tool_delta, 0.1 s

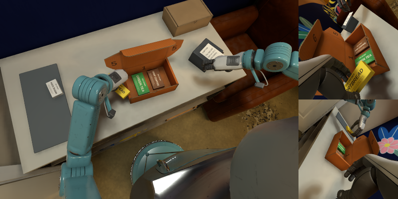R 307 562 334, -7 94 34, -100 -9 5, 35, tips 15 22 124, 21 72 126, 4 72 125. L -87 586 258, -22 96 20, -67 -1 -74, 35, tips 15 -19 124, 21 -69 125, 4 -69 125. Base. Camera 1454, 8 95 32, 100 -8 0

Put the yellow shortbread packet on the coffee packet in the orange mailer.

R500500500500500500501t500500500i500500500m500500500 L527437490507500521485t502490499i499506499m500503499
